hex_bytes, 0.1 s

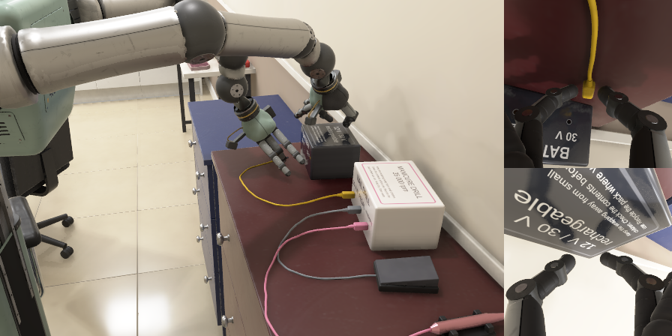R 210 459 1145, 32 79 52, -82 -5 57, 28, tips 0 -24 145, 23 102 129, 0 22 146, -23 98 133. L 58 555 1140, 48 86 16, -41 5 91, 22, tips 0 20 145, 23 -103 129, 0 -19 146, -23 -102 130. Camera 1575, -1 46 89, 100 2 0

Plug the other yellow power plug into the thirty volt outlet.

8007FF800800800800C7E8008008008008008008008008008007F380B7FE7FE80B800800800D19800800800800800800800800800800800800
